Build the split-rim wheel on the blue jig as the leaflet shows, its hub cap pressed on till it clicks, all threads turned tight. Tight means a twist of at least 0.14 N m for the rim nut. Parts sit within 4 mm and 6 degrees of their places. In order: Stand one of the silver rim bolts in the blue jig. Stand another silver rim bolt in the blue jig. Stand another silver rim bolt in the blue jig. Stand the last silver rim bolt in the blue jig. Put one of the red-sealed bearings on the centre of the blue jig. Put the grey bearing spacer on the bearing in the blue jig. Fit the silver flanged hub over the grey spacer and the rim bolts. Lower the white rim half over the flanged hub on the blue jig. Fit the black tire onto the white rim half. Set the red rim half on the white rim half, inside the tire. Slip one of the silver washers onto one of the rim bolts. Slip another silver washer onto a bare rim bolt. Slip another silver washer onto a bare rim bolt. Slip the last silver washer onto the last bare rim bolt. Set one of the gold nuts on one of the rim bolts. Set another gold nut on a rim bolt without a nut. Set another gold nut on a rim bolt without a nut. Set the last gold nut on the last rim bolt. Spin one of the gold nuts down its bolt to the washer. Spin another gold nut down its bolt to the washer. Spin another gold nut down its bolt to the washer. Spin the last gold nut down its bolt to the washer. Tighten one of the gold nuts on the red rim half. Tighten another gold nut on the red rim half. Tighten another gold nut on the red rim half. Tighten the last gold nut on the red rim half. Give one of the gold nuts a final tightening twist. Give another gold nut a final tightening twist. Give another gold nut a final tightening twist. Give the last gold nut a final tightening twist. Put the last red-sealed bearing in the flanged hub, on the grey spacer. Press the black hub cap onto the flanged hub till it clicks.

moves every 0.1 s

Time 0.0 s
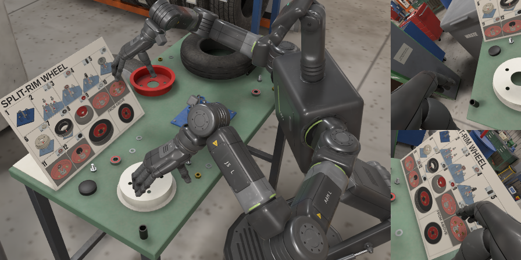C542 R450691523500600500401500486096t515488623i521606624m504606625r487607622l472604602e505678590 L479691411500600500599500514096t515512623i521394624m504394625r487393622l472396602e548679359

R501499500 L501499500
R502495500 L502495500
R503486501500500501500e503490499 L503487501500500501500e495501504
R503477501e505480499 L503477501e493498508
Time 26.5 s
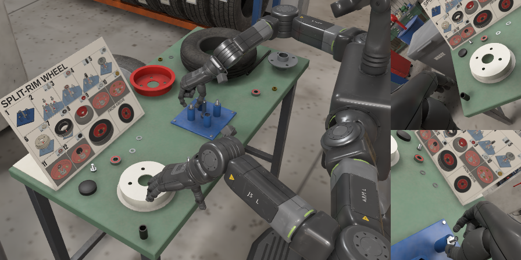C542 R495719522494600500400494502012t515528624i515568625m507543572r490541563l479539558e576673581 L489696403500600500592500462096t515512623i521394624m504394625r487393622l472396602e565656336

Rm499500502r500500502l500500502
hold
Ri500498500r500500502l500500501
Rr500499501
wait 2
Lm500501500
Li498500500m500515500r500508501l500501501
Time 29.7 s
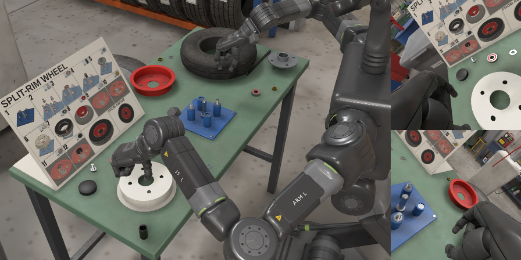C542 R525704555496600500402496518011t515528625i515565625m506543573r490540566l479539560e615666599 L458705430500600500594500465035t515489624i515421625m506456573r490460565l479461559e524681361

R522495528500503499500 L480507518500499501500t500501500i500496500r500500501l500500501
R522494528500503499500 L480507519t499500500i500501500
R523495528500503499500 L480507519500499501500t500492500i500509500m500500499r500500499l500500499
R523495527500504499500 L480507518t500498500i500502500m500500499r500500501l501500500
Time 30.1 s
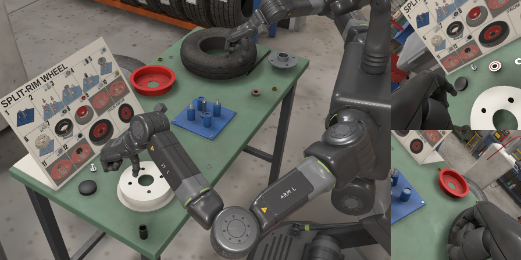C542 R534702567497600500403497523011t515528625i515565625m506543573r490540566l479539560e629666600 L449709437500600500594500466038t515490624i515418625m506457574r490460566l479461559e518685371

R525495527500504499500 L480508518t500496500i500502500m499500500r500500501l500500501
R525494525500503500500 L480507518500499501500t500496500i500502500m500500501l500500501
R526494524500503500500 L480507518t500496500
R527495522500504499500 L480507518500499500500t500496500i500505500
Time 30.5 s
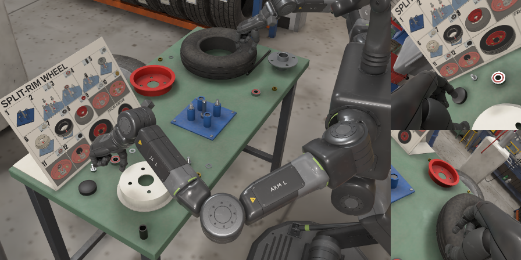C542 R545700579498600500404498528011t515528625i515565625m506543573r490540566l479539560e643665598 L439713446500600500594500467028t515484624i515424625m506457574r490460566l479461560e513686382

R528495522500504499500 L480507517t500496500i500504500
R529495522500504499500 L480507518500499501500t500496500i500505500
R529495521500504499500 L480507518t500496500
R529494520500503499500 L480507518500499501500t500496500i500505500e491496527
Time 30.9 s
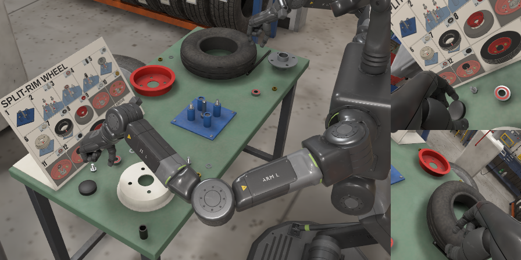C542 R557698589499600500406499534011t515528625i515565625m506543573r490540566l479539560e657665594 L430716454500600500595499468021t515479625i515429625m506457575r490460566l479461560e508687393

R529494519500503499500 L480507517t500496500e491494528
R526495517500503500500e523504490 L480507516500499501500t500495500i500505500
R522496514500503500500 L480507516t500495500
R514497509 L485505512t500497499i500503499
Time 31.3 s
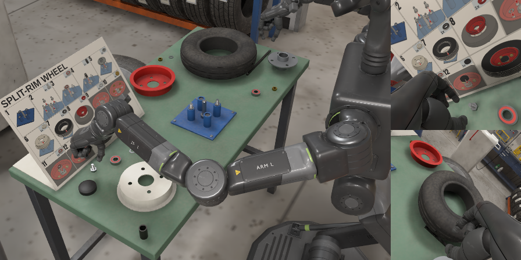C542 R568696596499600500408499538011t515528625i515565625m506543573r490540566l479539560e667667590 L422720462500600500595499469013t515474625i516434626m506457575r490460566l479461560e505684406

R507498503500501499500 L493502506t500488497i501512497m500500498r500500498l500500498
Lt500497499i500503499m500500499r500500499l500500499
Lt501492498i501507498m500500498r500500498l500500498
L501499498t500505502i499494502m500500501r500500501l500500501
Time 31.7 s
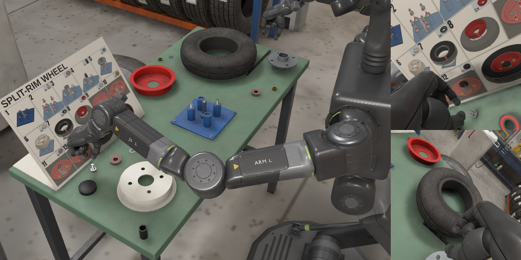C542 R569696597500600500408500539011t515528625i515565625m506543573r490540566l479539560e668667589 L420720463500600499595500469002t515466623i516441624m506457573r490460565l478461559e505684409

R500499499
hold
R500499498 L501499498
R499498497
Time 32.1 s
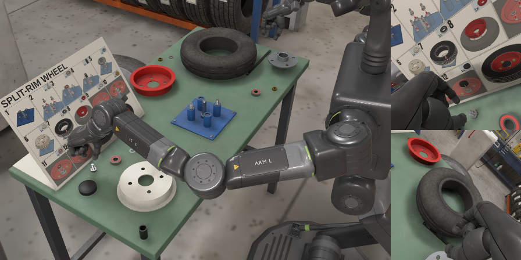C542 R569696597500600500408500539011t515528625i515565625m506543573r490540566l479539560e668667589 L420720463500600499595500469010t515471625i515436626m506457574r490460566l478461560e505684408

R500498497
L500499498
hold
hold
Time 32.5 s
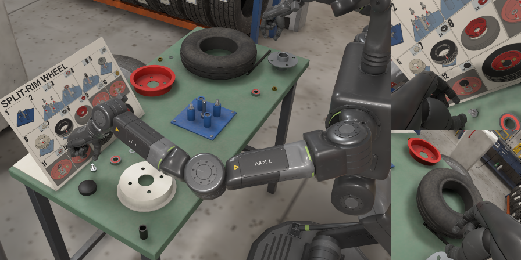C542 R569696597500600500408500539011t515528625i515565625m506543573r490540566l479539560e668667589 L420720463500600500595500469010t515471625i515436626m506456574r490460566l478461560e505684408

L501513500501499500500
L502526500
L502528500
L501518499
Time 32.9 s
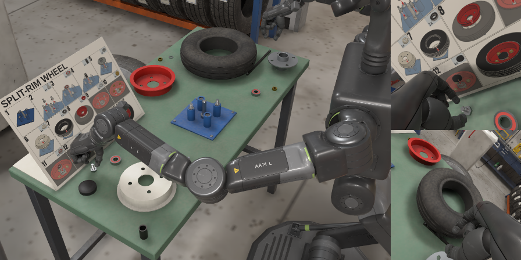C542 R569696597500600500408500539011t515528625i515565625m506543573r490540566l479539560e668667589 L420728463500600500595500470010t515471625i515436626m506456574r490460566l478461560e506688408

L501509499
hold
hold
Lt500496500i500503500
Lt500493500i501505500
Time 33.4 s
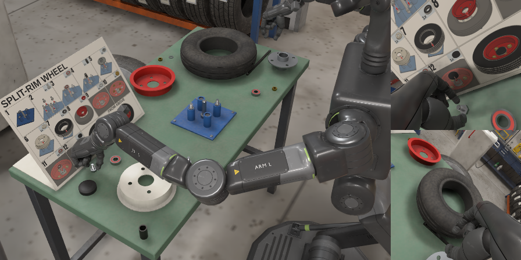C542 R569696597500600500408500539011t515528625i515565625m506543573r490540566l479539560e668667589 L420731463500600500595500470010t515471625i515436626m506457574r490460566l478461560e506689408

Li501506500
Lt500494500i501506500
Lt500495500i500506500
Li500501500
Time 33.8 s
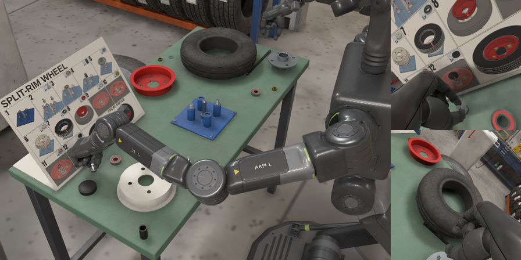C542 R569696597500600500408500539011t515528625i515565625m506543573r490540566l479539560e668667589 L420731463500600500595500470000t515464625i516442626m506457574r490460566l478461560e506689408

Lt500495498i500505498m500500499r500500499l501500499
Lt500494497i501507497m500500497r500500497l501500497
Lt500493497i501509497
Lt500492498m500500497r500500497l500500497
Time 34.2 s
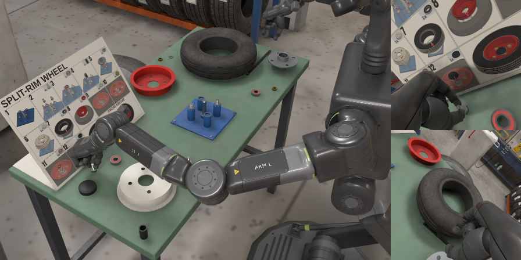C542 R569696597500600500408500539011t515528625i515565625m506543573r490540566l479539560e668667589 L420731463500600500595500470000t515463624i516443625m506456572r490460564l479461557e506689408

Lt501492498i501508498m500500497r500500497
Lm500500497l500499498
hold
Lm500500497r500499498l500499498
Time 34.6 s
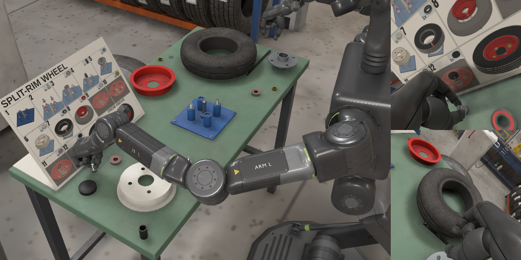C542 R569696597500600500408500539011t515528625i515565625m506543573r490540566l479539560e668667589 L420731463500600500595500470000t515463625i516443626m506456568r490460561l479460555e506689408

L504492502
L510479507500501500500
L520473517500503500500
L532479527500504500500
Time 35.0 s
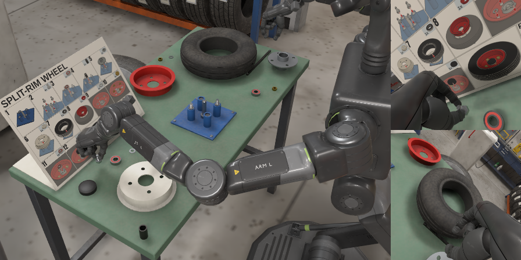C542 R569696597500600500408500539011t515528625i515565625m506543573r490540566l479539560e668667589 L426724468500600500595500467000t515463625i516443626m506456566r491459559l478460553e506688407

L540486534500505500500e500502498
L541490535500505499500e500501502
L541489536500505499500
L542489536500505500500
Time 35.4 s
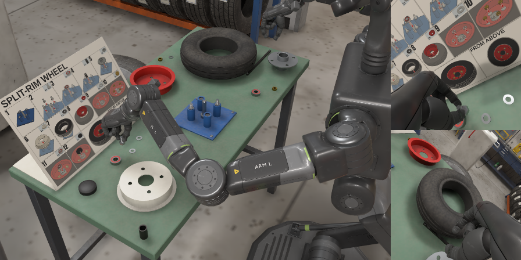C542 R569696597500600500408500539011t515528625i515565625m506543573r490540566l479539560e668667589 L443719484500600500592500461000t515461624i516446625m506456566r491459559l478460553e506689408

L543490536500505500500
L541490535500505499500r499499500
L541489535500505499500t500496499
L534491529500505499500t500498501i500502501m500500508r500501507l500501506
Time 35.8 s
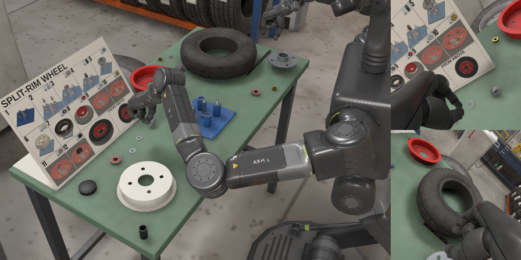C542 R569696597500600500408500539011t515528625i515565625m506543573r490540566l479539560e668667589 L461715499500600500589500454000t515459624i517448625m506456567r490458559l478460554e506690414

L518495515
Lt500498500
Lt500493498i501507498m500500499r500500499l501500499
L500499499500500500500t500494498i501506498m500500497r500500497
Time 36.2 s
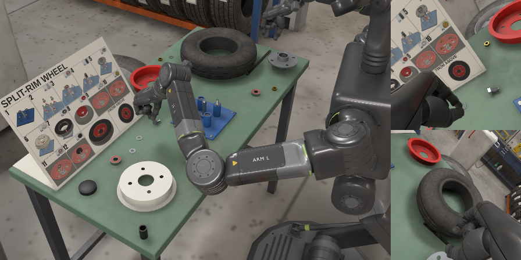C542 R569696597500600500408500539011t515528625i515565625m506543573r490540566l479539560e668667589 L463715501500600500588499453000t515459625i516448626m506456573r490460565l479461558e506690417

L501496502498501502500m500500497l501500497
L502493506495502504500m500500497r500500498
L503496510491504506500t501496499i501504499m500500499
L504504514488505508500t500498499i500501499m500500502r500500501l500500501
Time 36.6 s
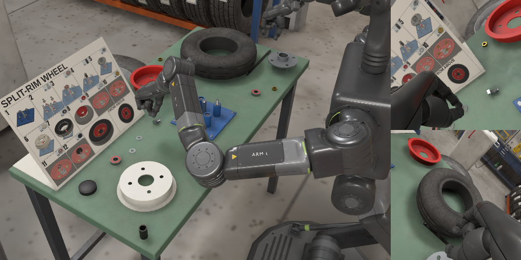C542 R569696597500600500408500539011t515528625i515565625m506543573r490540566l479539560e668667589 L464714504494599490586501450000t515459625i517447626m507456570r490460562l479461556e506688421

L504508515487505510500t500506500i499494500m500500504r500500502l500500503
L504510515487505510500t500503500i499495501m500500504r500499503
L504510515487505510500t500504499i499493500r500500502
L504509515487506510500t501500500i499495500l500500501
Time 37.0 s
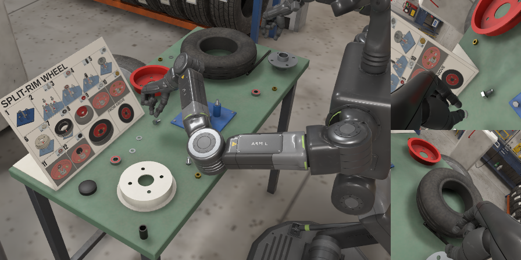C542 R569696597500600500408500539011t515528625i515565625m506543573r490540566l479539560e668667589 L465718511479594473582502443000t515464624i516444626m506456574r490460565l479461559e507686431

L504509515487506509500t500503500i499496499
L504510515487505509500t501500500i500498500
L504510515487505510500t500505500i499495500
L504510515488505510500t500501500i500499500
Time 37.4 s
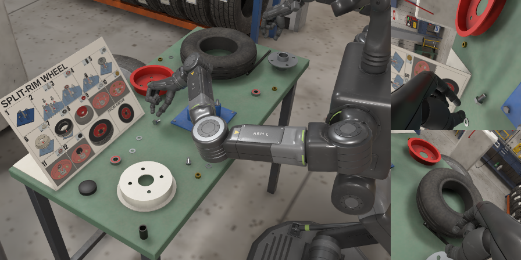C542 R569696597500600500408500539011t515528625i515565625m506543573r490540566l479539560e668667589 L465722517464583458577501436003t515466624i515440626m507456574r490460566l479461559e510685441

L503509512489505508500t500506500i500495500
L503507510491504507500i500496500
L502504506494503505500
hold
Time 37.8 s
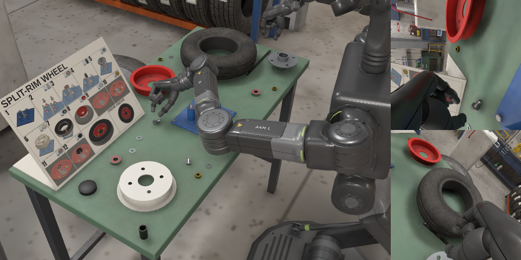C542 R569696597500600500408500539011t515528625i515565625m506543573r490540566l479539560e668667589 L466725521455574450574500433009t515471624i516436626m507456574r490460566l479461559e513685449

hold
hold
L501508499
L501517499501500499500t500499500i500502500e502506501
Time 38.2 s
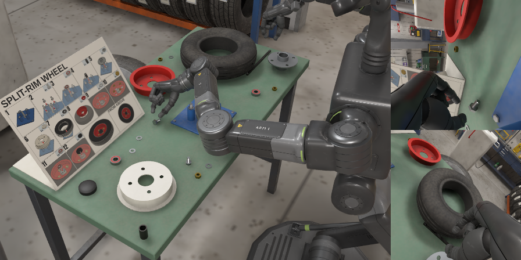C542 R569696597500600500408500539011t515528625i515565625m506543573r490540566l479539560e668667589 L466727521455574451574500432010t515471624i516436626m507456574r490460566l479461559e513686449

L501520499i500501500e502507501
L500515499
L501509499
L501502499
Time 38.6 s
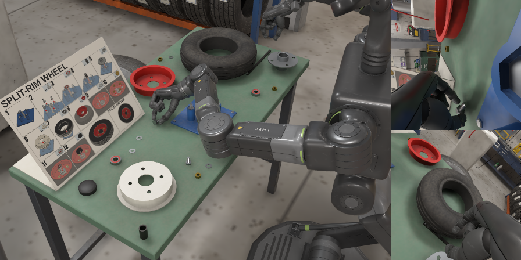C542 R569696597500600500408500539011t515528625i515565625m506543573r490540566l479539560e668667589 L466733521455575451574500433008t515470624i516437626m507456574r490460566l479461559e514689449

hold
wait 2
L500500499
L500501499
L501502499
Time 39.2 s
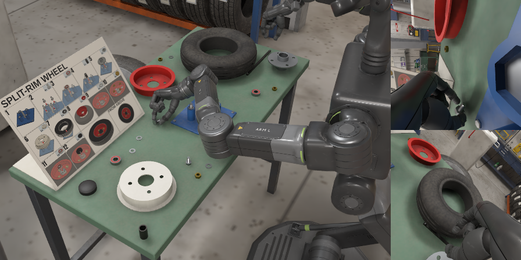C542 R569696597500600500408500539011t515528625i515565625m506543573r490540566l479539560e668667589 L466734521455575451574500432008t515470624i516437626m507456574r490460566l479461559e514689449

L501502499
L500501499
L500501499
L500502499
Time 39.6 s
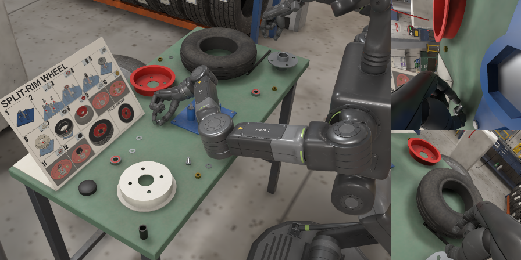C542 R569696597500600500408500539011t515528625i515565625m506543573r490540566l479539560e668667589 L466734521455575451574500432008t515470624i515437626m507456574r490460566l479461559e514689449

L501503499
L500499499
hold
L500499499
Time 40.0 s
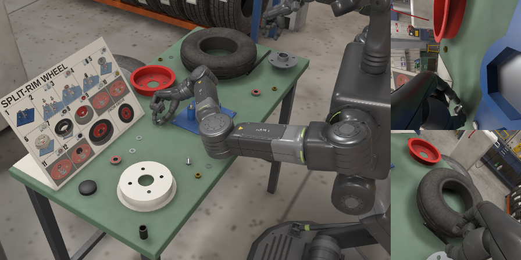C542 R569696597500600500408500539011t515528625i515565625m506543573r490540566l479539560e668667589 L466734521455575451574500432008t515470624i516437626m507456574r490460566l479461559e514689449

hold
Li499499500
hold
Lt500498500i500503500
Lt500495500i501506500
L500500498i501506500
Lt500495500i501507500
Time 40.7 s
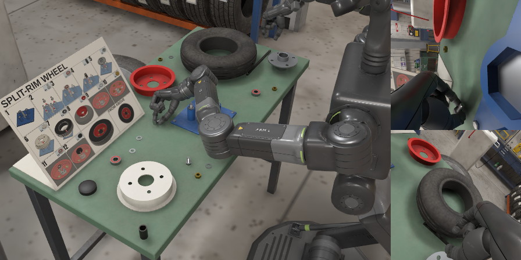C542 R569696597500600500408500539011t515528625i515565625m506543573r490540566l479539560e668667589 L466734521455575451574500432002t515466624i516441626m507456574r490460566l479461559e514689449

Lt500496500i501507500
Lt500496500i501508499
L500501498t500498499i501506498
Lt501494498i502508497m500500497r500499498l500500498
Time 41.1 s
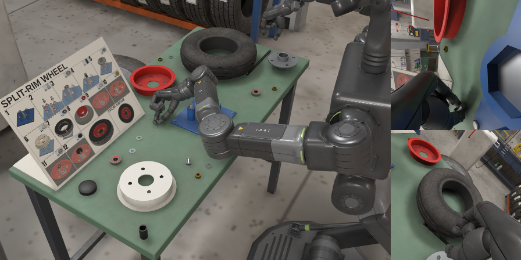C542 R569696597500600500408500539011t515528625i515565625m506543573r490540566l479539560e668667589 L466734521455575451574500432000t515465625i516444627m507456574r490460566l479461559e514689449

L500501498i501508497r500500497
Lt501492498i501509497m500500497l501500497
Lm500500497r500500497
Lt501493498m500500497l500500498
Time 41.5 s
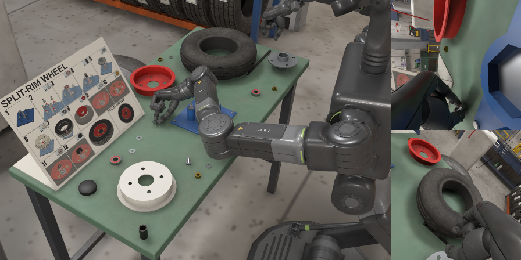C542 R569696597500600500408500539011t515528625i515565625m506543573r490540566l479539560e668667589 L466734521455575451574500432000t515464624i516444626m507456570r491460562l479461556e514689449

hold
Lm500500497r499499498l500499498
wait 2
L500498498
L500494498
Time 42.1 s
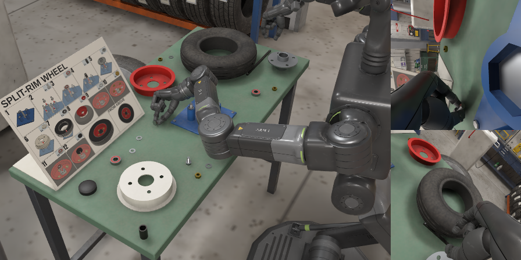C542 R569696597500600500408500539011t515528625i515565625m506543573r490540566l479539560e668667589 L466734521455575451574500432000t515464624i516444626m507456567r490459560l479460554e514689449

L500488498t501494498i501508498
L501483499i501507498
L501479499m500500501
L500479499t501494499r500500501l500500501
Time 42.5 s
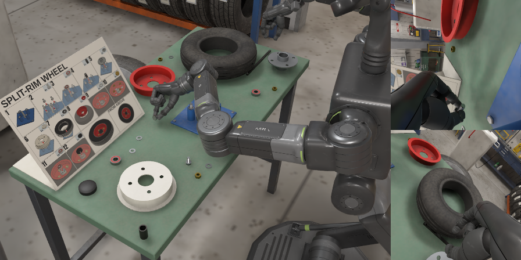C542 R569696597500600500408500539011t515528625i515565625m506543573r490540566l479539560e668667589 L466727520455575451574500432000t515464624i516445626m507456567r490459560l479460554e513687448

L500486499
hold
hold
hold
L500490496502500498500
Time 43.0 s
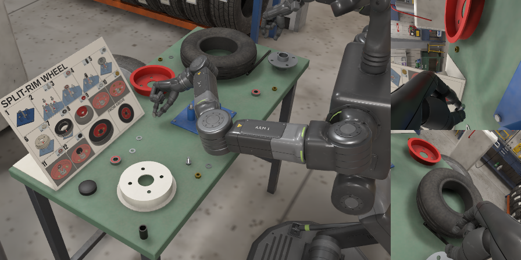C542 R569696597500600500408500539011t515528625i515565625m506543573r490540566l479539560e668667589 L466725520455575451574500432000t515465625i516445626m507456567r490459561l478460555e512685448

L499482494505500496500
L498484493509500492500
L499493494511500489500
L498498494513500487500
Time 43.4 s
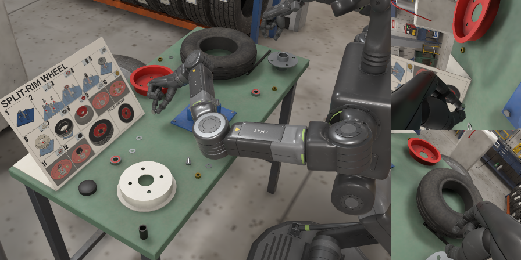C542 R569696597500600500408500539011t515528625i515565625m506543573r490540566l479539560e668667589 L466720519464584460574500432000t515465625i516445626m507456567r490459561l478460555e510684443

L498500494513500487500e495504480
L497500493514500487500e495505479
L498501493514500488500e496507480
L498502492513500488500
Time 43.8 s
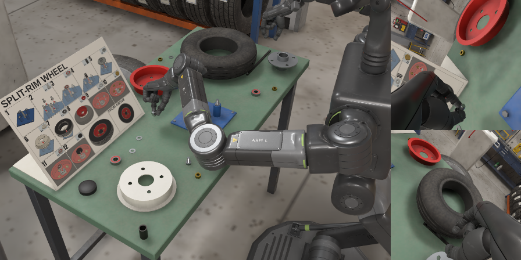C542 R569696597500600500408500539011t515528625i515565625m506543573r490540566l479539560e668667589 L465721517480595478574499432000t515465625i516445626m507456567r490459561l478460555e508687434

L498502492513500487500
L497502492514500487500
L497504491514500487500
L497504492513500487500
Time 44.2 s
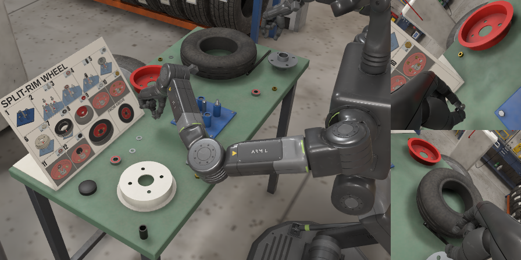C542 R569696597500600500408500539011t515528625i515565625m506543573r490540566l479539560e668667589 L465723515499600497573499432000t515465625i516445626m507456567r490459561l478460555e508692426

L497503492513500488500
L498503492514500487500
L498503492514500487500
L497504492513500487500
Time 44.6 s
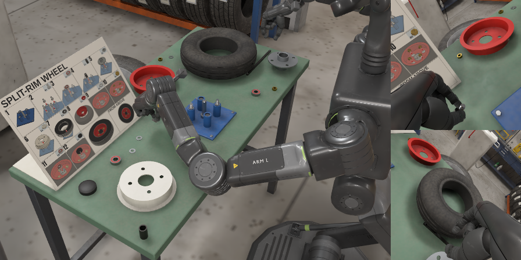C542 R569696597500600500408500539011t515528625i515565625m506543573r490540566l479539560e668667589 L464725513517597516573498432000t515465625i516445626m507456567r490459561l478460555e509697421

L497505492513500488500
L498504492514500488500
L498505492514500487500
L497505492514500487500
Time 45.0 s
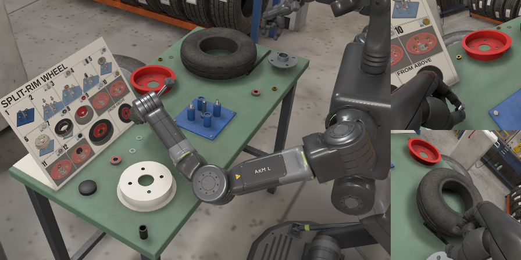C542 R569696597500600500408500539011t515528625i515565625m506543573r490540566l479539560e668667589 L464727511534588534573498431000t515465625i516445626m507456567r490459561l478460555e511702417

L497505493513500488500
L498503494510500490500
L500502496508500493500
L500500497
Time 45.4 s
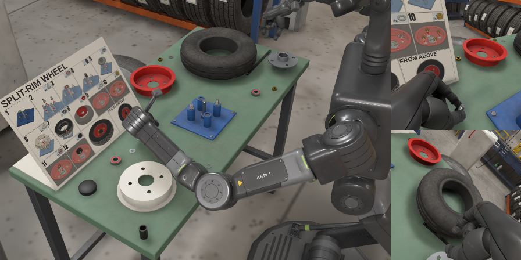C542 R569696597500600500408500539011t515528625i515565625m506543573r490540566l479539560e668667589 L463728509546576546572498431000t515465625i516445626m507456567r490459561l478460555e513706416

hold
L500499498500500499500
L500499499
hold
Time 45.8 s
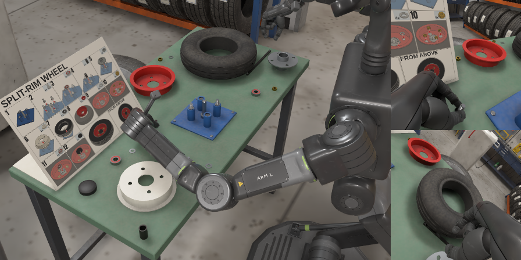C542 R569696597500600500408500539011t515528625i515565625m506543573r490540566l479539560e668667589 L463729509547574547572498431000t515465625i516445626m507456567r490459561l478460555e513706416

hold
L501503499
L501507500
L501506500
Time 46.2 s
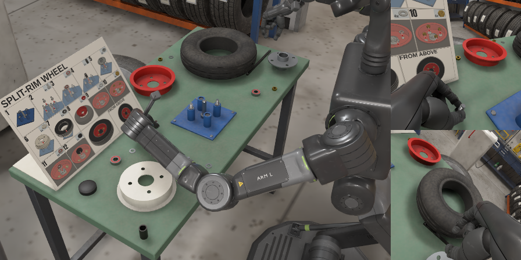C542 R569696597500600500408500539011t515528625i515565625m506543573r490540566l479539560e668667589 L463729509547574547572498431000t515465625i516445626m507456567r490459561l478460555e513707416

hold
hold
L501499498
L501500498
L500501498
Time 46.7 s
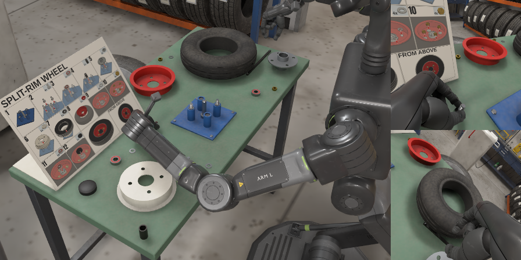C542 R569696597500600500408500539011t515528625i515565625m506543573r490540566l479539560e668667589 L464731509547574547572498431000t515465625i516445626m507456567r490459561l478460555e514707416

L500502499
L500502499
L501502499
L501502499
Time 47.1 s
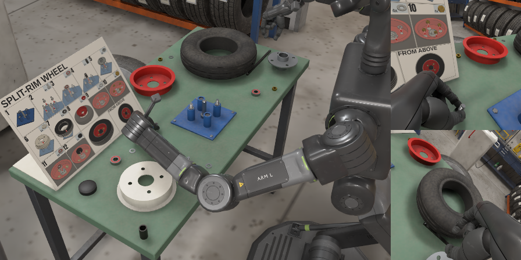C542 R569696597500600500408500539011t515528625i515565625m506543573r490540566l479539560e668667589 L463732509547574547572498431000t515465625i516445626m507456567r490459561l478460555e514708416

L500502499
L500502498
hold
hold
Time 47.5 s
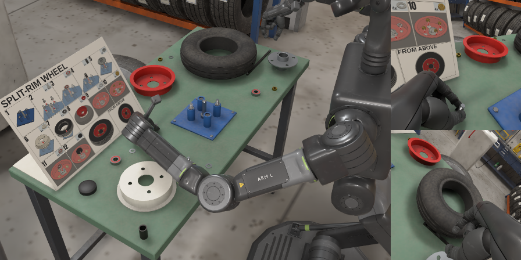C542 R569696597500600500408500539011t515528625i515565625m506543573r490540566l479539560e668667589 L463733509547574547572498431000t516465625i516445626m507456567r490459561l478460555e514708416

L500499499
hold
hold
hold
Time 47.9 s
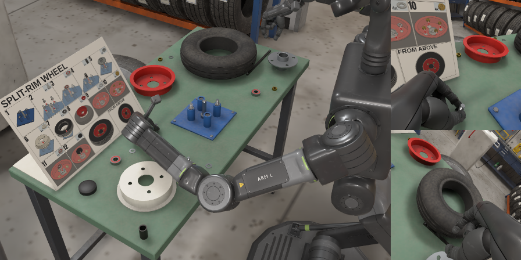C542 R569696597500600500408500539011t515528625i515565625m506543573r490540566l479539560e668667589 L463733509547574547572498431000t516465625i516445626m507456567r490459561l478460555e514708416

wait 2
Lt500496499i500503499
Lt500499500i500501500
Lt500501500i500499500
Lt500502500i500499500
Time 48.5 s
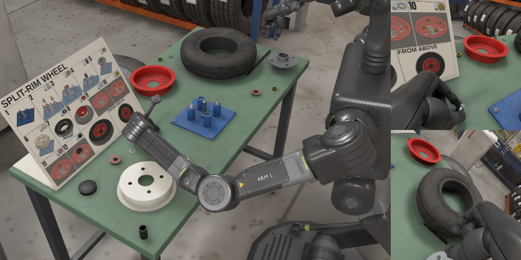C542 R569696597500600500408500539011t515528625i515565625m506543573r490540566l479539560e668667589 L463733509547574547572498431001t515466625i516444626m507456567r490459561l478460555e514708416

Lt500502500i500498500
Lt500503500i499497500
Lt500507499i499492499m500500502r500500502l500500501
L501498499i499491499m500501503l501501503
